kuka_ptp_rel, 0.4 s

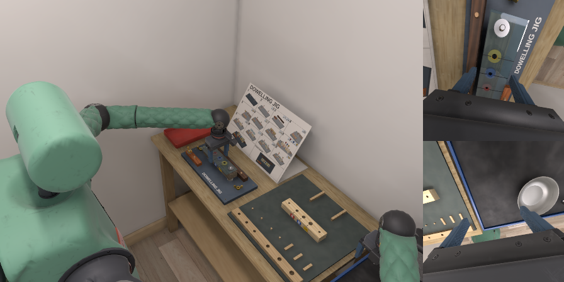R joints 59 49 -60 97 -109 97 -139, 811 -331 199, 0 0 -100, 0 -100 0, 110. L joints 42 57 -52 99 66 -89 -55, 746 435 92, 0 0 -100, -100 -2 0, 72. Torso joints 794. Camera 71 -575 1210, 41 65 -65, 85 -53 1

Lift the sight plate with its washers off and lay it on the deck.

L: PTP_REL {A1 -0.04, A2 0.06, A3 0.01, A4 0.06, A5 0.02, A6 0.07, A7 -0.15}
L: GRIP(53.5)
